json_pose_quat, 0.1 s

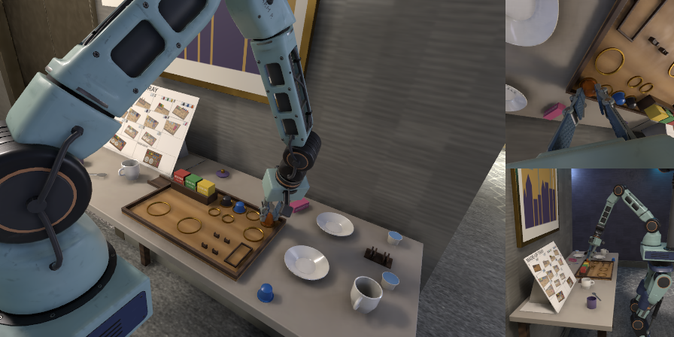R 524 -79 46, 30 30 -91, -72 70 0, 26. Base. Camera -70 -339 521, 77 43 -46, 53 -84 10
{"arm": {"position": [0.524, -0.079, 0.046], "rotation": [0.201, -0.381, 0.899, 0.083], "gripper": 0.026}, "base": [0.000, 0.000, 0.000]}

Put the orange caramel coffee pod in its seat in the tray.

{"arm": {"position": [0.526, -0.081, 0.043], "rotation": [0.193, -0.451, 0.866, 0.099], "gripper": 0.022}}
